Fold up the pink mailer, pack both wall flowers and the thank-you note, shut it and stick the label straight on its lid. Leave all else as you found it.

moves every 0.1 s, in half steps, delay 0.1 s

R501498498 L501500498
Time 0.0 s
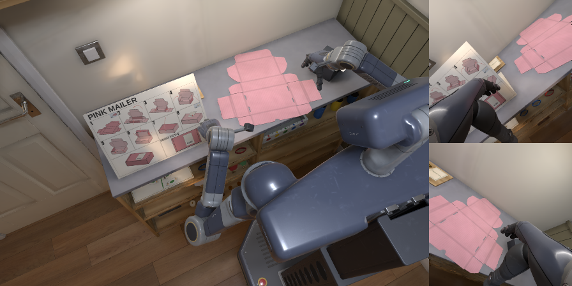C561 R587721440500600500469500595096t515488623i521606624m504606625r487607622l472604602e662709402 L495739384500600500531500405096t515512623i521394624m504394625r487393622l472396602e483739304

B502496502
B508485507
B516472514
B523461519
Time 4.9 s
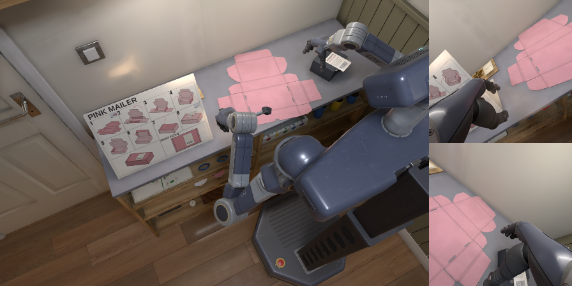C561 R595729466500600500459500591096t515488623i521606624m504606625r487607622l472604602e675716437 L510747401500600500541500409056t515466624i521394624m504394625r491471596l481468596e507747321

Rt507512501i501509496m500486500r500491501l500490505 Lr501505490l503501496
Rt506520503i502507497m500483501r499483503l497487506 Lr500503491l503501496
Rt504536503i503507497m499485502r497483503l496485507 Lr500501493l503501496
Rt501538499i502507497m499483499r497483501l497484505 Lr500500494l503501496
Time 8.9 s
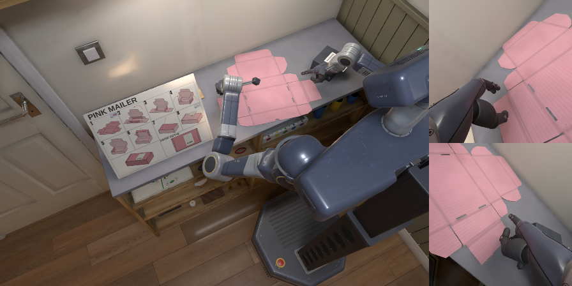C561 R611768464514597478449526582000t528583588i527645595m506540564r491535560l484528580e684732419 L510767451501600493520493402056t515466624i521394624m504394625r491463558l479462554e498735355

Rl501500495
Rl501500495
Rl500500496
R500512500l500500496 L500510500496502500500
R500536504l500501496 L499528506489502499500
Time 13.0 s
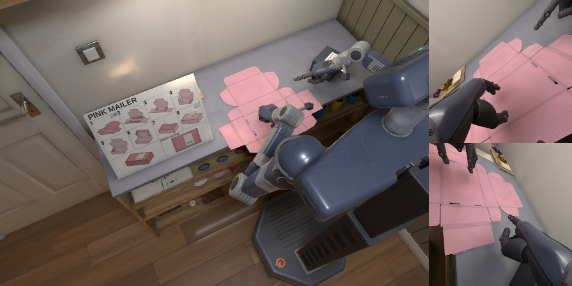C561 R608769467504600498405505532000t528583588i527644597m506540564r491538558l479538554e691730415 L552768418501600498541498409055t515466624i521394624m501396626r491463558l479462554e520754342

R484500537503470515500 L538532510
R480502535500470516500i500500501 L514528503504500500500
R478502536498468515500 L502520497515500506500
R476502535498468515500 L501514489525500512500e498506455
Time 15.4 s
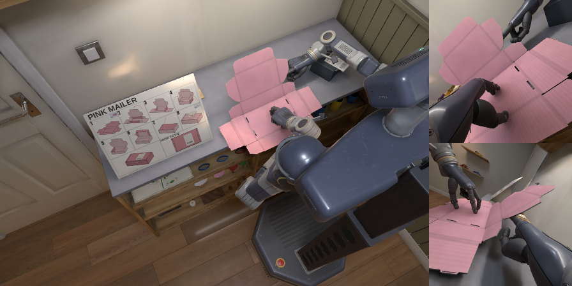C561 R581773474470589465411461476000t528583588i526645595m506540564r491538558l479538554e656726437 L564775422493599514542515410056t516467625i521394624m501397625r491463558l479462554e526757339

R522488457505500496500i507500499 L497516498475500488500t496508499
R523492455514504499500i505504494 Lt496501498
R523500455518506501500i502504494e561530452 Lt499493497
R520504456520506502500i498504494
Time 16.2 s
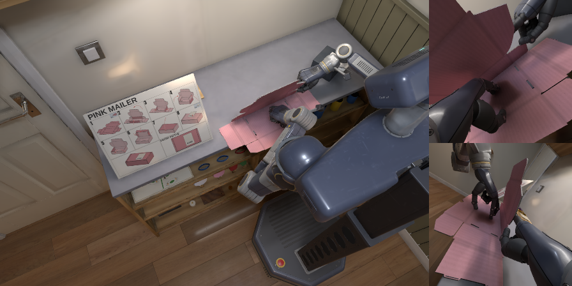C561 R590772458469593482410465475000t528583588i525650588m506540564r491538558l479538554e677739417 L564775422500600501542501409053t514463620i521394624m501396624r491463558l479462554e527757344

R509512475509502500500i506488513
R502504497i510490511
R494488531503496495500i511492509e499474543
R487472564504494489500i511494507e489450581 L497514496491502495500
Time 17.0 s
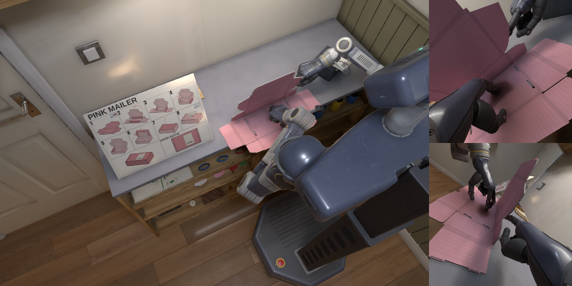C561 R591771469474596491408472473000t528583588i535638602m506540564r491538558l479538554e675733425 L563774422500600501536501407052t515463619i521394624m501396626r491463558l479462554e526757343

R534494546510514471500 L478492502498536499500
R535492531509516468500i498505494 L477496503498538499500
R536490518509516468500 L476498505500536500500
R536488506506514469500i502500499 L476498505500536500500
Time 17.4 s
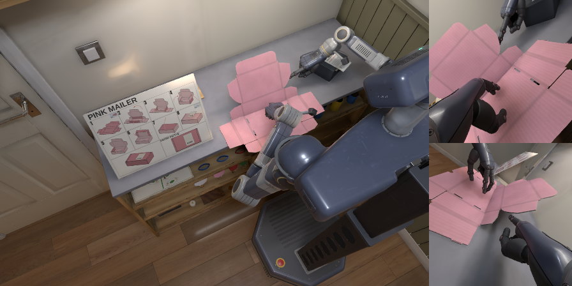C561 R598770481493600498402493480000t528583588i525645596m506540564r491538558l479538554e675725432 L559772423500600499510499401052t515463619i521394624m501396626r491463558l479462554e521755339

R535486499504514468500 L478498506498536499500
R532484495506514469500i500498501 L477498508498536499500
R519488495505508480500i500499501 L477498508500536500500
L480498507500534500500
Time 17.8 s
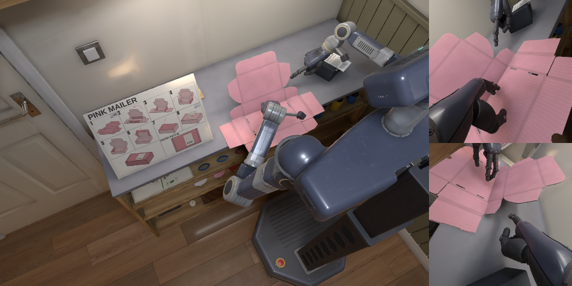C561 R606768482514599501402514490000t528583588i527645595m506540564r491538558l479538554e678719434 L554772424499600498486498401052t515463619i521394624m501396626r491463558l479462554e513751338

Ri500500501 L486498504501522498500
hold
L501498498500500500500
hold
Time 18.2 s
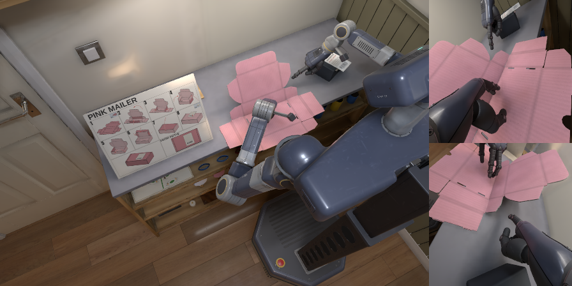C561 R607767482520598502402520492000t528583588i527644596m506540564r491538558l479538554e678718434 L550771426500600499466499406052t515463619i521394624m501396626r491463558l479462554e508748338

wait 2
L499500497
hold
R500500496498500499500
hold
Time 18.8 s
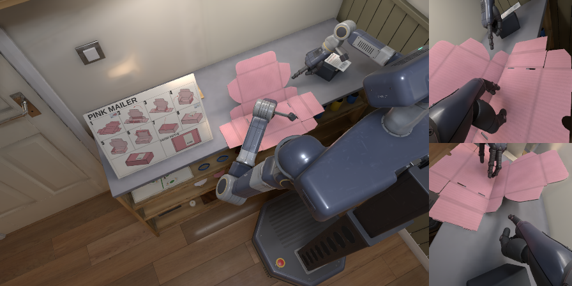C561 R607767481520598502402520492000t528583588i526644597m506540564r491538558l479538554e678718434 L551771426499600498467498406052t515463619i521394624m501396626r491463558l479462554e508748338

R499498497
hold
hold
L498500499
R498498499 L497500501 B499499500
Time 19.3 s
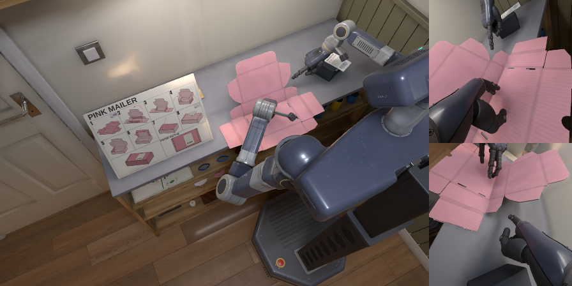C561 R607767481521598501402521492000t528583588i526644597m506540564r491538558l479538554e678717434 L551771426499600498467498406052t515463619i521394624m501396626r491463558l479462554e508748338

R495498502 L495498502 B497498500
R491498504e492490509 L492498502 B496497500
R490498506 L490500506 B494496500
R487500507 L486500508 B493496500
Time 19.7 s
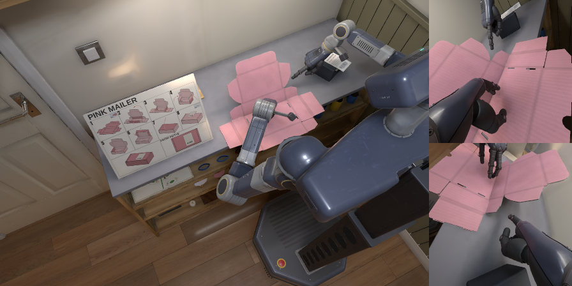C561 R607767481521598501403521492000t528583588i526644597m506540564r491538558l479538554e678717435 L551771426499600498467498406052t515463619i521394624m501396626r491463558l479462554e509748338

R483500509 L483498509 B492495500
R481498510 L481498510 B491494501
R480498512 L479500513 B489493501
R479498513 L479500513 B488493500
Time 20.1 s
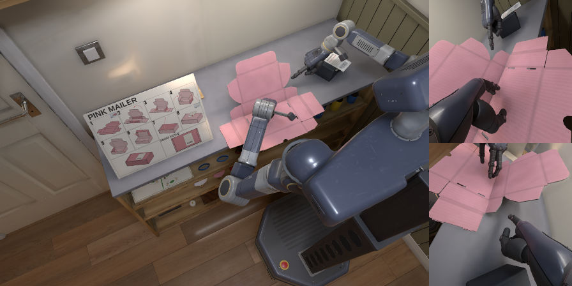C561 R607767481521598501403521491000t528583588i526644597m506540564r491538558l479538554e678716435 L550771426499600498467498406052t515463619i521394624m501396626r491463558l479462554e511747337

R478498515 L477498512 B488492500
R476498514 L475498516 B487492500
R473498515 L474500517e484484512 B487492501
R472498516 L475500516 B487491501
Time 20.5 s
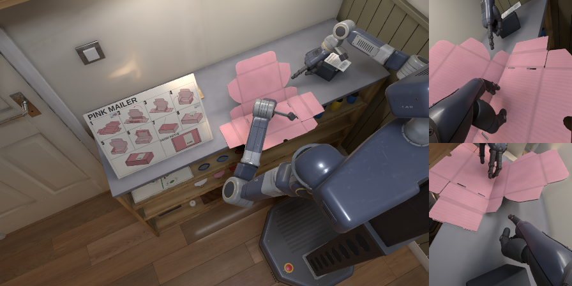C561 R607767482521598501403521492000t528583588i526644597m506540564r491538558l479538554e677714434 L550771427499600498467498406052t515463619i521394624m501396626r491463558l479462554e514745335

R472498516 L473500515 B487491500
R475500516 L474498517 B486491500
R478498515 L474498517 B486492500
R476498514 L476498514 B487492501
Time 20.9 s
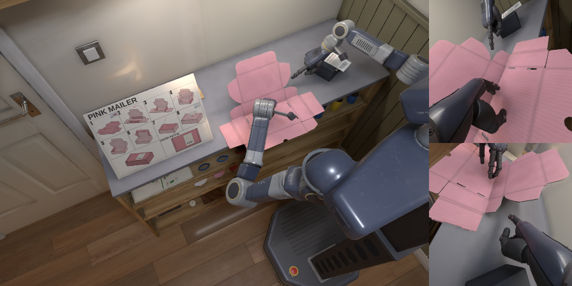C561 R607767482521598501403521491000t528583588i526644597m506540564r491538558l479538554e676713433 L550771427499600498467498406052t515463619i521394624m501396626r491463558l479462554e517742333

R476498514 L476498514 B488492501
R476498514 L476500514 B488492500
R479498513 L479500513 B489493500
R481498510 L481498512 B490494500
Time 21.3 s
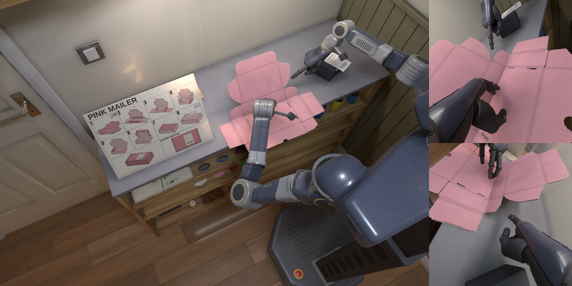C561 R607767482521598501403521491000t528583588i526644597m506540564r491538558l479538554e674711431 L550771427499600498467498406052t515463619i521394624m501396626r491463558l479462554e521740331

R483498509 L483498509 B491494500
R486498508 L484500507 B493495500
R488498505 L489498507 B494496501
R491500504 L490498506 B495497501
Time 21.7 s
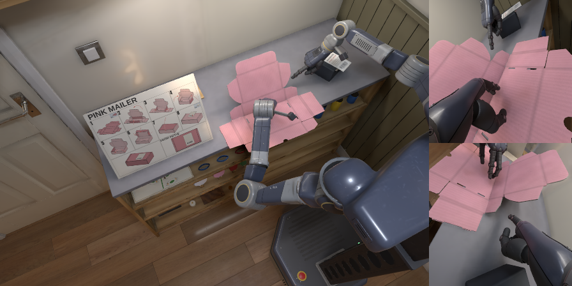C561 R607767482521598501403521491000t528583588i526644597m506540564r491538558l479538554e672709430 L550771427499600498467498406052t515463619i521394624m501396626r491463558l479462554e524739330

R494500503 L495500501 B496498500
L498500499
R499498497
hold
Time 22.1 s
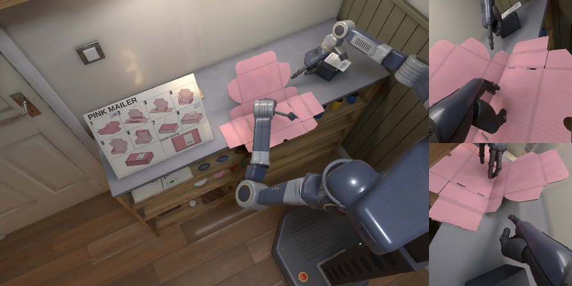C561 R607767482521598501403521491000t528583588i526644597m506540564r491538558l479538554e671709429 L550771426499600498467498405052t515463619i521394624m501396626r491463558l479462554e525739330

hold
hold
hold
hold
Re487516495
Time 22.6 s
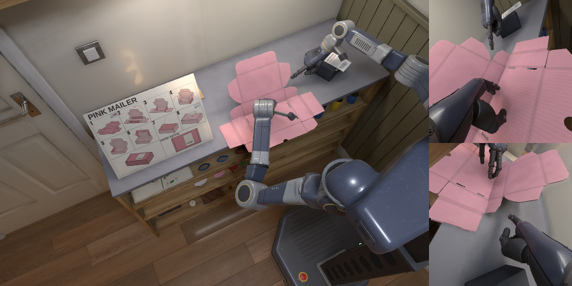C561 R607767482521598502403521491000t528583588i526644597m506540564r491538558l479538554e671709429 L550771427499600498467498405052t515463619i521394624m501396626r491463558l479462554e525739330

Re481528489
Re478528490
Re478524490
Re476524489
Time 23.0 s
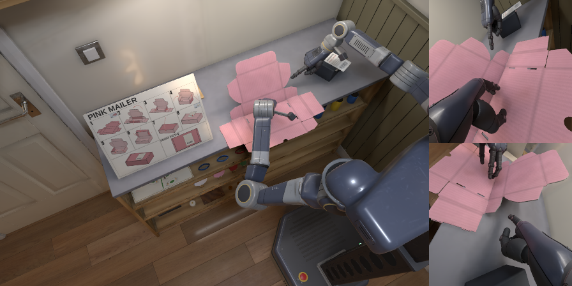C561 R607767482520598502403521491000t528583588i526644597m506540564r491538558l479538554e669713427 L550771427499600498467498405052t515463619i521394624m501396626r491463558l479462554e525739330

R499498497e472522489
Re472518489
Re472516489
Re472514489
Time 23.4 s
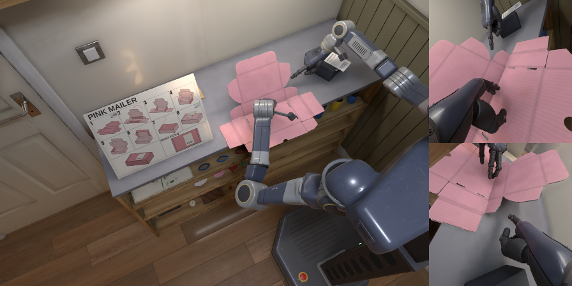C561 R607767482520598502403521491000t528583588i526644597m506540564r491538558l479538554e665719424 L550771427499600498467498405052t515463619i521394624m501396626r491463558l479462554e525739330

Re470514488
Re469510489
R500498496
hold
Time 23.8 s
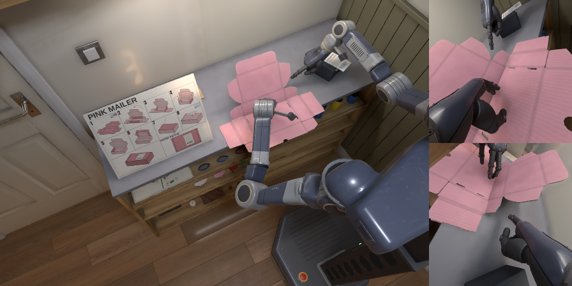C561 R607767482520598502403520491000t528583588i526644597m506540564r491538558l479538554e659723422 L550771427499600498467498405052t515463619i521394624m501396626r491463558l479462554e525739330

hold
R499510469500504496500 L498508503500512500500
R498520439502508492500 L498518508499524502500
R502518432502508492500 L499522506499518502500
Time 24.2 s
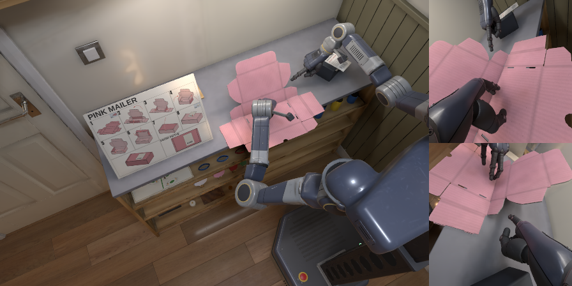C561 R606769478523597501403523493000t528583588i526644597m506540564r491538558l479538554e659725420 L550773427499600498462498408052t515463619i521394624m501396626r491463558l479462554e525738330

R508506442 L500522500
R509496448499502497500 L500518496
R506488453i502499500
R497482457i505499500 L501516498
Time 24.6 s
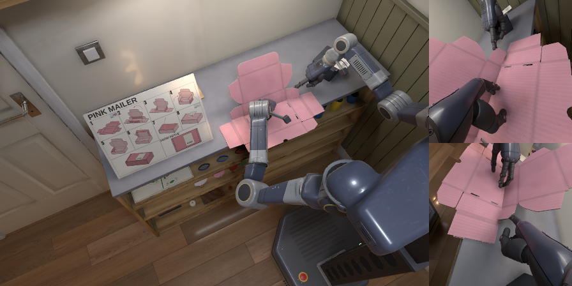C561 R608769465525597502403525497000t528583588i524644597m506540564r491538558l479538554e663736412 L550775428499600500457500410052t515463619i521394624m501396625r491463558l479462554e525738331

R487478458i507500499
R476480461i507501498
R470484464i505502498 L500514496493500500500
R460492473i501502499
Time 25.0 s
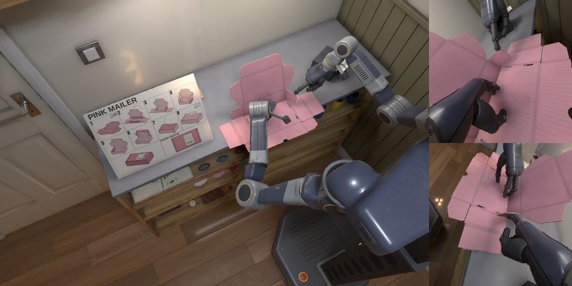C561 R605765457526597502403526497000t528583588i530642597m506540564r491538558l479538554e663740409 L550775428499600501457501410052t515463619i521394624m502397625r491463558l479462554e525739331

R454498480i496500501
R452506491i491500500
R453514501i489500500
R456520512i490501498
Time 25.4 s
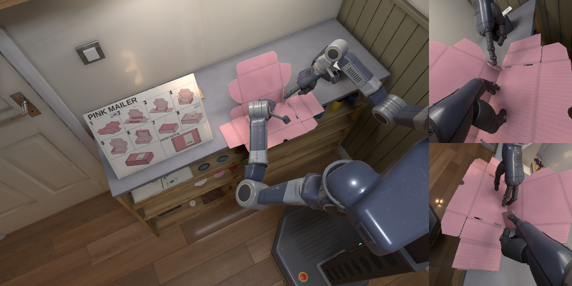C561 R594765453526596501404526497000t528583588i525643598m506540564r491538558l479538554e658739409 L550775428500600501456501410052t515463619i521394624m502397625r491463558l479462554e525739331

R465522517i496501498 L502514497
R480514511i504504494
R495500504i513504495
R509470496i513504494
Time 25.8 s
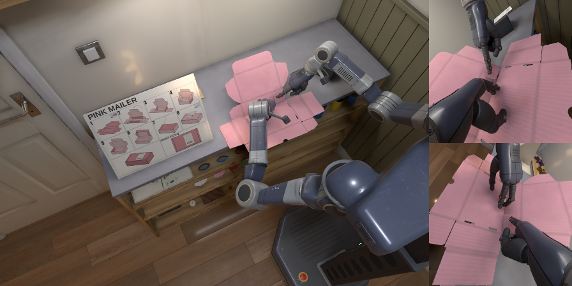C561 R588769456526596501404526496000t528583588i521643597m506540564r491538558l479538554e654735411 L550775428500600501456501410052t515463619i521394624m502397625r491463558l479462554e525739331

R522444490i513503494
R542442483501504503500i505504494
R560456479500508504500i497503496
R580478472499512506500i493501499
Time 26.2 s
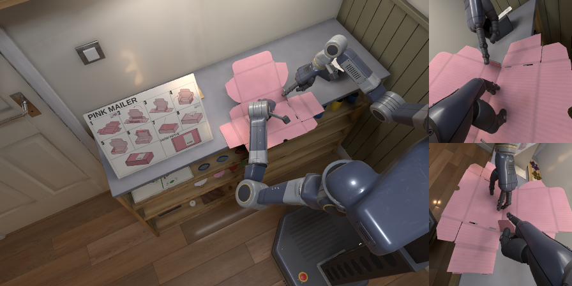C561 R593760454525597502403525498000t528583588i535645594m506540564r491538558l479538554e656736411 L550775428500600501456501410052t515463619i521394624m502397625r491463558l479462554e525739331

R590496464499518506500i493498504
R576506440499522506500i496496505
R554508413499522506500
R537510399499524506500
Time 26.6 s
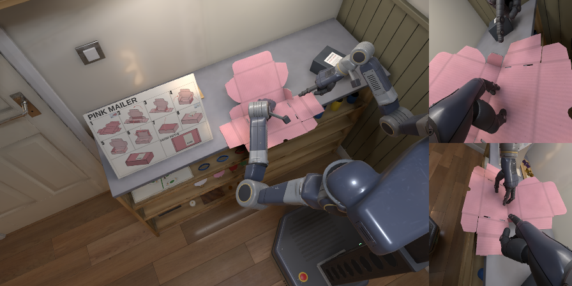C561 R611757442518598499402519512000t528583588i527644596m506540564r491538558l479538554e667747401 L550775428500600501456501410052t515463619i521394624m502397625r491463558l479462554e525739331

R523514396500524507500
R510528398502520513500
R501542402504518521500
R488554412507512527500
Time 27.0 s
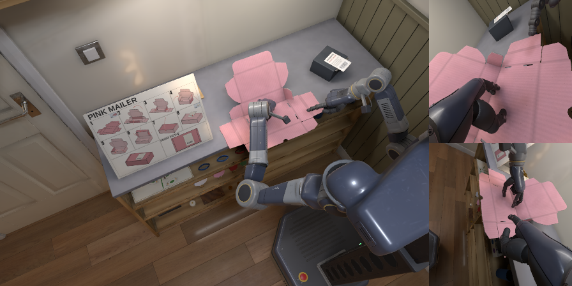C561 R614762420509600498405509528000t528583588i527643597m506540564r491538558l479538554e672758378 L550775428500600501456501410052t515463619i521394624m502397625r491463558l479462554e525739331

R476562424510506531500
R470566432512504532500
R467570437511504534500
R465574448510504531500
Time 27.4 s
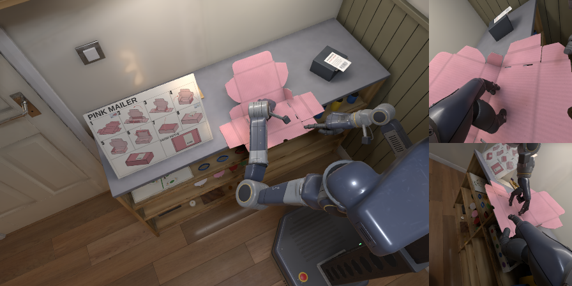C561 R609773405488599504406488533000t528583588i527643597m506540564r491538558l479538554e676759338 L550775428500600501456501410052t515463619i521394624m502397625r491463558l479462554e525739331

R467580461510504527500
R467578481508502518500
R468568500504500509500
R463540516501500505500
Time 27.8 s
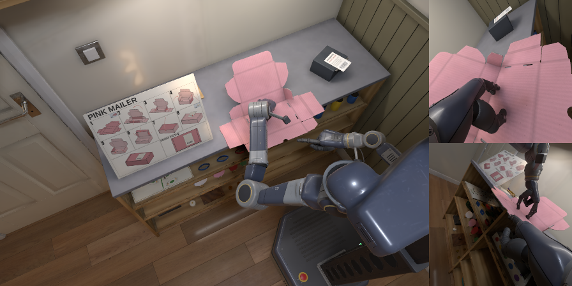C561 R600792397470595512412467534000t528583588i527643597m506540564r491538558l479538554e679751319 L550775428500600501456501410052t515463619i521394624m502397625r491463558l479462554e525738331

R459510523
R473478519499500497500
R490454510498500492500
R498442512496500491500
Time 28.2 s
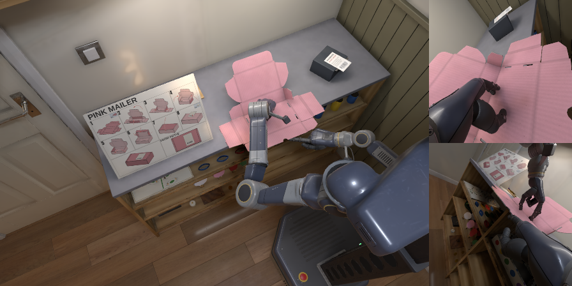C561 R593792401470595512411468533000t528583588i528642598m506540564r491538558l479538554e678754327 L550775428500600501457501410052t515463619i521394624m501396625r491463558l479462554e525739331

R498442520494502490500i498503497
R495446529495502488500i496506493 Lt501501501
R490452538495502488500i494510488 Lt502503502m501503501
R487462548495504488500i492509488 Lt504505503
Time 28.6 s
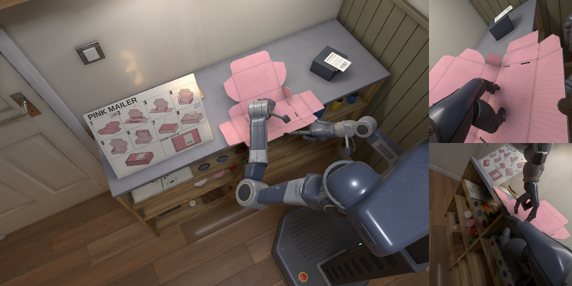C561 R592781404478597509409476533000t528583588i529641600m506540564r491538558l479538554e677758336 L549774428499600500457500410050t514459618i521394624m499393625r491463558l479462554e525738331

R485474551495504488500i490508489 Lt505506503
R485484551494504490500i488505492 Lt506506503
R486496549494504490500i488503493 Lt506506502m502504501
R492498534495504493500i489503494
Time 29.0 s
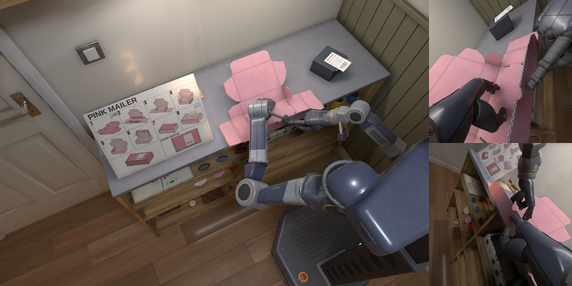C561 R589777413487599506407485533000t528583588i526646593m506540564r491538558l479538554e675761357 L549775429499600501457500410052t517461619i521394624m500393625r491463558l479462554e525738331

R501496514i492499500 Lt497503500
R521486491496506491500i498495507 Lt495499499
R544476475493506484500i505494509 Lt494496498
R559482469493502484500i511494508 Lt499497499
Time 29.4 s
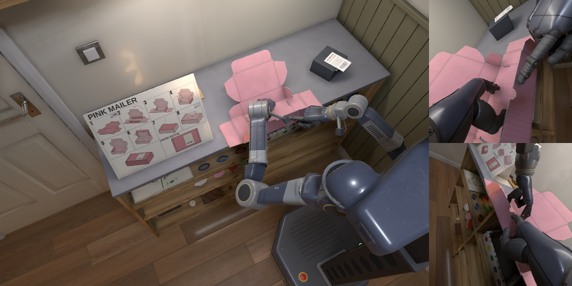C561 R590775415491600504407490534000t528583588i520647591m506540564r491538558l479538554e674761364 L549775429499600501457501410056t517465620i521394624m500393624r491463558l479462554e525738331

R568494470493502484500i512494507 Lt502498500
R571498472492502482500i511494505
R576498476491498476500i501500500
R578496501490492473500i494503496
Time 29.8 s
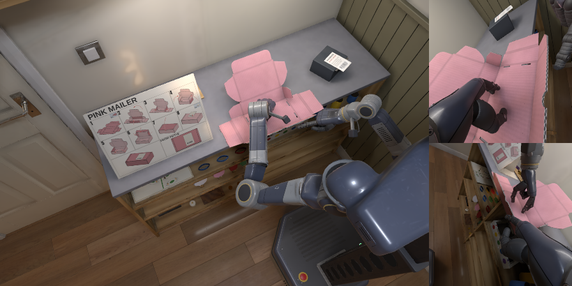C561 R604773409503600499407503536000t528583588i534639601m506540564r491538558l479538554e675761357 L549775429499600501457501410053t517462619i521394624m500393624r491463558l479462554e525739331

R577492526492486474500i492505495
R577488539492484474500i495503497e505494567
R573488542491484476500
R549490528495488485500
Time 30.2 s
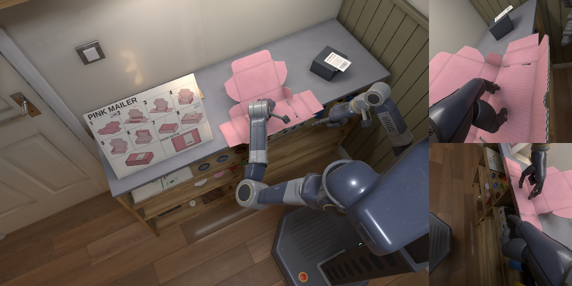C561 R623771413524597494406524525000t528583588i528643597m506540564r491538558l479538554e675761365 L549775429499600501457501410053t517462619i521394624m500393624r491463558l479462554e525738331

R518496508
hold
hold
hold
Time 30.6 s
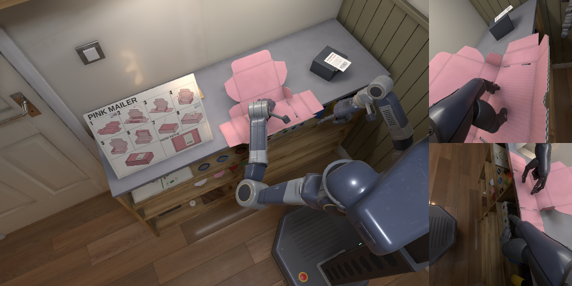C561 R627770416528596494407528521000t528583588i527643597m506540564r491538558l479538554e676760370 L549775428499600501457501410053t517462619i521394624m500393624r491463558l479462554e525738331

hold
R502500501
hold
R502500501
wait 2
R490500526501496503500
R478498550500492504500
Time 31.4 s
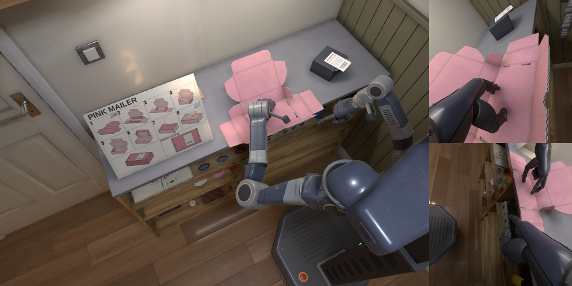C561 R627770416528596494407529521000t528583588i527643597m506540564r491538558l479538554e676760370 L549775429499600501457501410053t517462619i521394624m500393624r491463558l479462554e525738331

R474494554501494503500
R474490545
R469484533i499500499
R463478525i498501498
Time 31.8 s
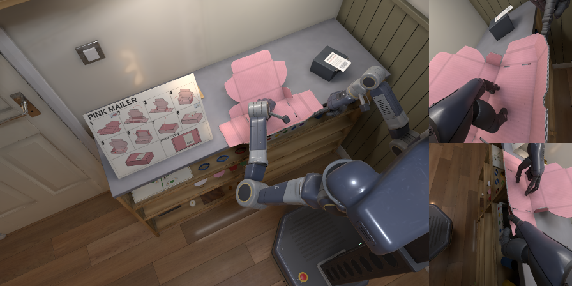C561 R622769427527596495405527517000t528583588i528643598m506540564r491538558l479538554e675757382 L549775429499600501457501410053t517462619i521394624m500393624r491463558l479462554e525738331

R455480514i497503496
R451484504i497505495
R451490493i498504496
R453496482i501503497
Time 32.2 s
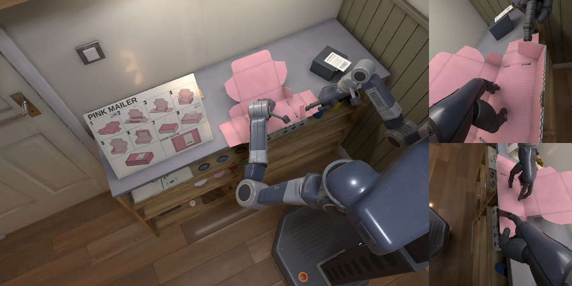C561 R613765430527596495405527518000t528583588i525644596m506540564r491538558l479538554e671753392 L549775429499600501457501410053t517462619i521394624m500393624r491463558l479462554e525738331

R460506470i504500499
R468512463i506498501
R478518458i508499500
R487522458i506496503
